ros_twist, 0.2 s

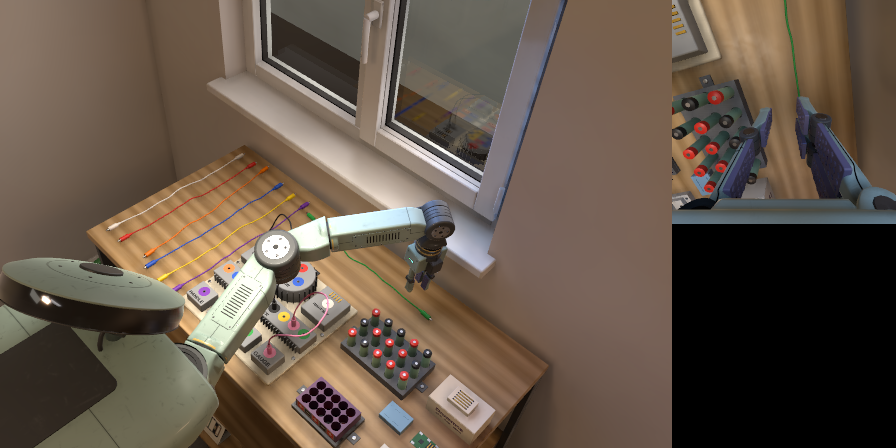R 875 -77 919, 2 9 -100, 97 -25 0, 28. Base. Camera -35 -614 2170, 52 47 -71, 70 -71 4

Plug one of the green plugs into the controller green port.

twist: {linear: {x: 0.094, y: -0.061, z: -0.202}, angular: {x: -0.25, y: 0.07, z: 0.66}}
gripper: {position: 0.028}
cmd_vel: {linear: {x: 0.000, y: 0.000}, angular: {z: 0.00}}
